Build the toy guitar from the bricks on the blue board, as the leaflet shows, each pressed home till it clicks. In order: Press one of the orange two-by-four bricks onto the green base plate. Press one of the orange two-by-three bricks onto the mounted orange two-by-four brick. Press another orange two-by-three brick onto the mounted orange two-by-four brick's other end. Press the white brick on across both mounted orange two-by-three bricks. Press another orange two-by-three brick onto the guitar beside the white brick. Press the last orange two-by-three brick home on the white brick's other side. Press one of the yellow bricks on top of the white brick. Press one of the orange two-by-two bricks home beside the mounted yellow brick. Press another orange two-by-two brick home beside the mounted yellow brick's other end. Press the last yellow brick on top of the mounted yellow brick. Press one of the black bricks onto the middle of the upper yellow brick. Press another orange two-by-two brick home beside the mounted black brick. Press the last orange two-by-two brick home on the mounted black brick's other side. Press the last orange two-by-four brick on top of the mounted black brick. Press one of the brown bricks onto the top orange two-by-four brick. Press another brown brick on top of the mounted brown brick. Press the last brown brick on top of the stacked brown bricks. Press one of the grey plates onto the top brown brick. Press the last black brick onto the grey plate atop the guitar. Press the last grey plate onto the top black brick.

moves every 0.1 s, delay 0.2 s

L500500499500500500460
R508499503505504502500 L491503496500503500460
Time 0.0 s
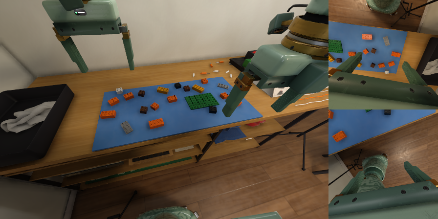C549 R550549286500600500600500510110e617520279 L464540315500600500401500489110e406499274 E494549

R521498509513511506500 L476508492500507500460
R535496515519517511500 L461514486500511500478
R547495519522520514500 L451519482500513500500
R553494522523521517500 L445522481499514500500
R555493522523520518500 L442522481499514501500
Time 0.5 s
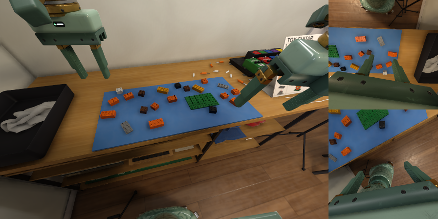C549 R560548291490597521599511493110e626525268 L452545312500600500400500501050e397503271 E494549

R549493519521518518500 L442522481499515501500
R541494516518516518500 L442522482500516501500
R526495511513512514500e500523455 L442523483500516501500
R512497505e499512481 L442523483500516501500
Re500503497 L441523483499516501500
